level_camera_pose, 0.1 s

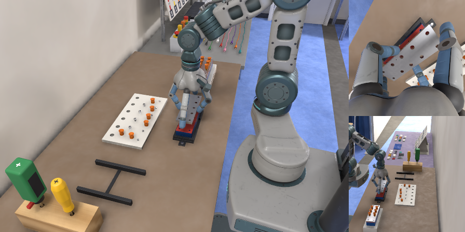R 50 566 754, 0 100 0, -96 0 27, 50, tips 0 -35 157, 101 0 155, 0 34 157, -101 0 155. Base. Camera 654, 0 63 78, 100 1 0
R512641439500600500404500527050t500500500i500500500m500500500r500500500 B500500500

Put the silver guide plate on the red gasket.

R513643439500600500404500527035t500513496m500477491
